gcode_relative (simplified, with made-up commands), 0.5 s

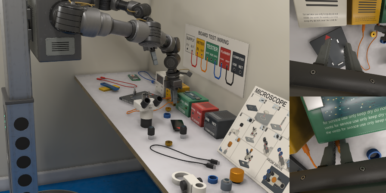R 640 -53 52, 11 -1 -99, -4 -100 1, 11. L 630 174 196, 20 -26 -94, -29 -94 20, 29. Base. Camera -282 -1813 716, 38 87 -31, 92 -39 3

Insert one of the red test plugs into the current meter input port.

T1 G91 G1 X-0.6 Y-0.6 Z1.8 A0.3 B0.4 C0.0 S28.6
M100 (base) -0.4 0.0 0.0
